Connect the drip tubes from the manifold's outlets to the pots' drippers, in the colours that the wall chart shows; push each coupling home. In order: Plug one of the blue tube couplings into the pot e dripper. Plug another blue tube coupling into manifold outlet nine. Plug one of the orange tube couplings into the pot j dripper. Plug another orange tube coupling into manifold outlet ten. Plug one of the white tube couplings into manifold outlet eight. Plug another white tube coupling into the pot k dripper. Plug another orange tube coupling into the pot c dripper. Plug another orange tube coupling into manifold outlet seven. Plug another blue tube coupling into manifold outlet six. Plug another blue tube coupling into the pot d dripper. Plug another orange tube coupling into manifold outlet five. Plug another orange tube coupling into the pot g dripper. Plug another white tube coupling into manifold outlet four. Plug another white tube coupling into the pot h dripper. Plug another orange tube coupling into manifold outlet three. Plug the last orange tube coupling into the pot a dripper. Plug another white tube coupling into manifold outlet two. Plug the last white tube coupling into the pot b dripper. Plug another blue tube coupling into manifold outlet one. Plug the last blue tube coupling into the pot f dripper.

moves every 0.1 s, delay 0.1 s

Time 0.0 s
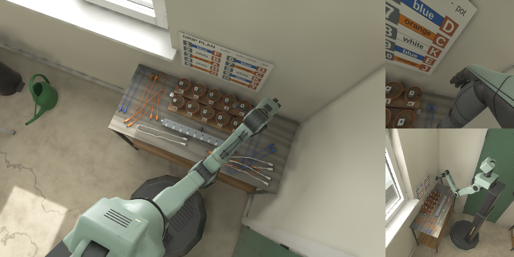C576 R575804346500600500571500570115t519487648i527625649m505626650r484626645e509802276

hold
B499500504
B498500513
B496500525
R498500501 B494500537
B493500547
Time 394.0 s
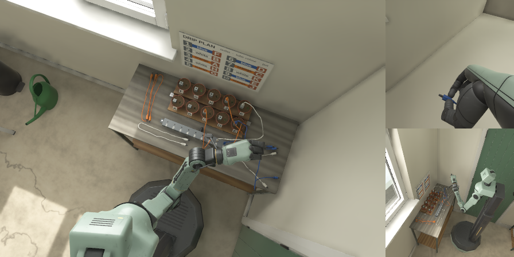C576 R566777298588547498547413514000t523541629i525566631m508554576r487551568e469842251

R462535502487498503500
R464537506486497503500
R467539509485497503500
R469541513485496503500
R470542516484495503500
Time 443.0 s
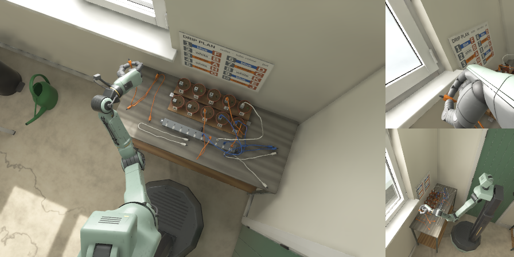C576 R428789404488546588598492517000t523541628i525567631m508554576r487552567e426833295

R502449506509502499500
R502449507508502499500t501505498
R502448507507501499500
R501448506506501498500
R501448505506502498500
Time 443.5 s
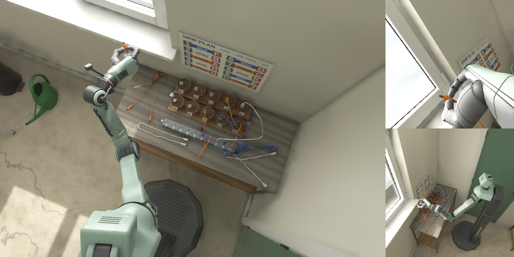C576 R429762408491533594599489513000t523541628i525567631m508554576r487552567e422823304

R500447505506502498500
R499447504505502497500
R499447502504502497500
R499447502503502497500
R500447501503502496500
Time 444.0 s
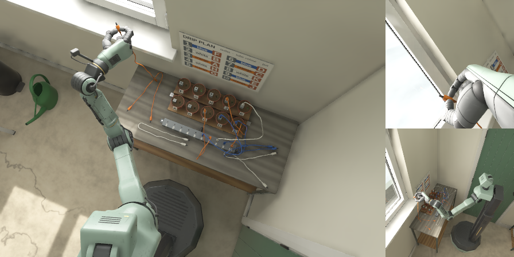C576 R429733410496525597598483508000t523541628i525567631m508554576r487552567e417804315

R500449501502502496500
R500451501502503496500
R501457501502503496500
R501465501501502496500
R501477501501501497500
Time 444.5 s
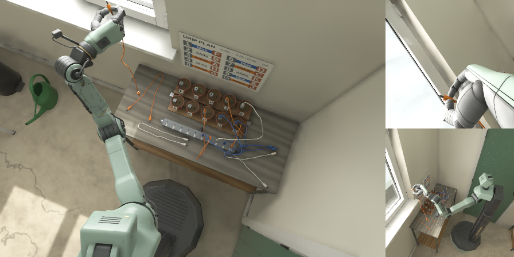C576 R429705411503522598597476502000t523541628i525567631m508554576r487552567e413783322

hold
hold
R500500500
hold
hold
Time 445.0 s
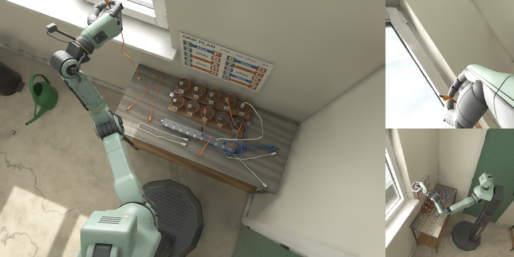C576 R430700412505521598596473501000t523541628i525567631m508554576r487552567e412779323

hold
R501500499
hold
hold
hold
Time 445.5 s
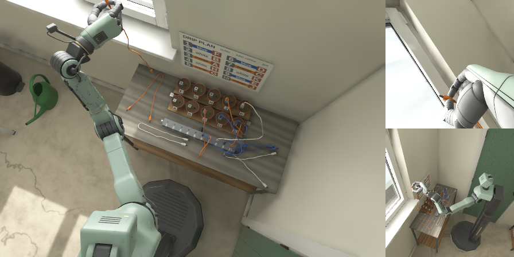C576 R430699411505521598596473501000t523541628i525567631m508554576r487552567e412779323

hold
hold
hold
hold
hold
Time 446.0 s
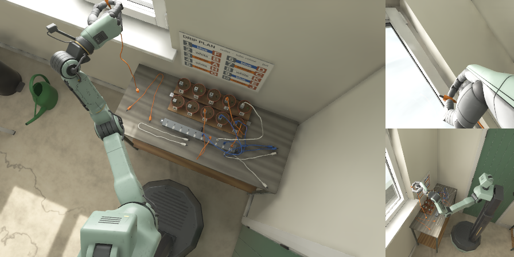C576 R430699411505521598596473501000t523541628i525567631m508554576r487552567e412779323

hold
hold
hold
hold
hold
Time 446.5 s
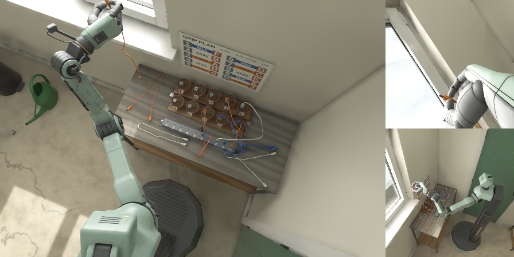C576 R430699411505521598596473501000t523541628i525567631m508554576r487552567e412779323

hold
hold
hold
Rt501504499i501495497
hold
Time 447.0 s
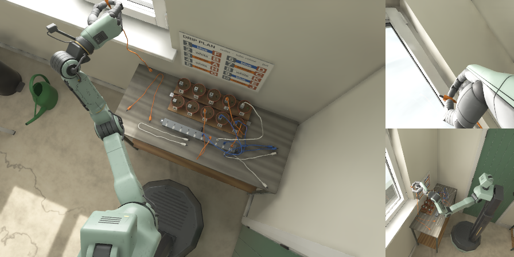C576 R430699411505521598596473501000t523541628i525567631m508554576r487552567e412779323

hold
hold
hold
hold
hold
